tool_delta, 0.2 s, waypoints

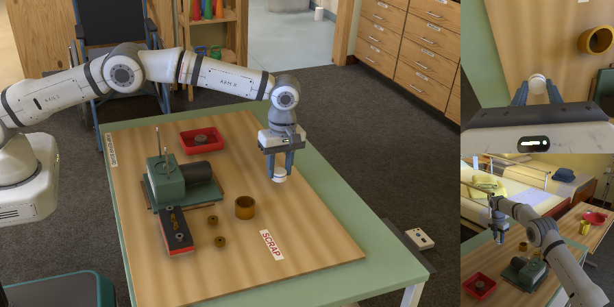R 126 683 976, -1 100 0, -95 -1 -31, 37. Base. Camera 746, 0 54 84, 100 0 0

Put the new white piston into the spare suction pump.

R500500458500499500463 B500500500
